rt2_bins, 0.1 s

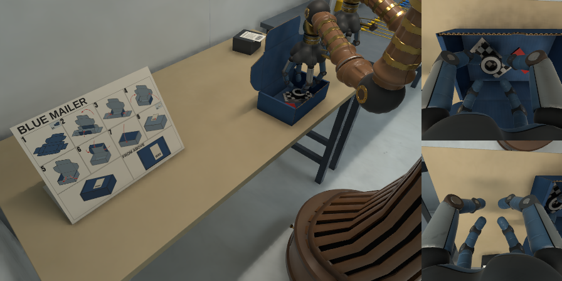R 463 -258 133, 0 0 -100, 68 74 0, 44, tips 0 -31 179, 32 0 179, 0 32 179, -31 0 179. L 476 -34 77, 0 -1 -100, -74 68 -1, 65, tips 0 42 179, 43 0 179, 0 -43 179, -41 0 179. Base. Camera -42 963 748, 53 -51 -68, -69 -72 -1

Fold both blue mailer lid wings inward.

0 128 128 128 128 128 128 197 128 128 128 128 128 128 128 128 128 128 128 128 126 128 139 128 128 128 161 128 128 128 128 128 128 128 128 128 128 128 128 128 128 128
